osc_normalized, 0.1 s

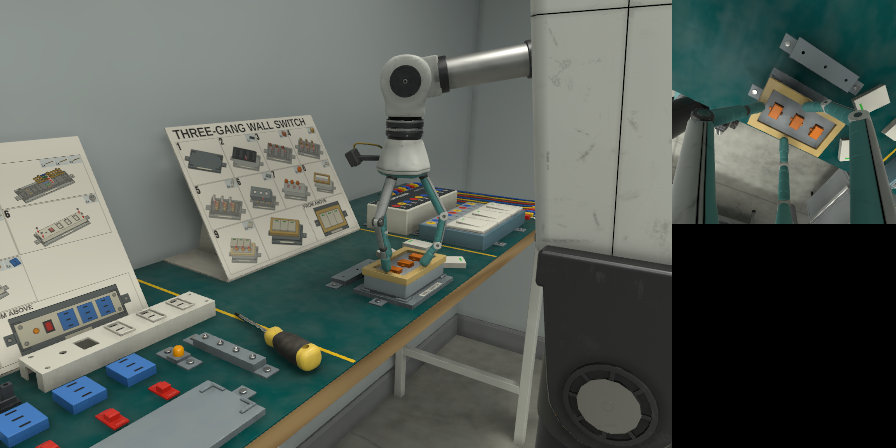R 390 -395 60, 0 0 -100, -1 -100 0, 66, tips 0 -40 199, 34 20 200, -34 20 199. Base. Camera -28 354 359, 57 -77 -27, -80 -59 1

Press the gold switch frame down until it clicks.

[0.003, -0.002, -0.006, 0.000, 0.000, 0.000, 0.25, 0.000, 0.000, 0.000, 0.000, 0.000, 0.000, 0.000, 0.000, 0.000, 0.000, 0.000, 0.000]
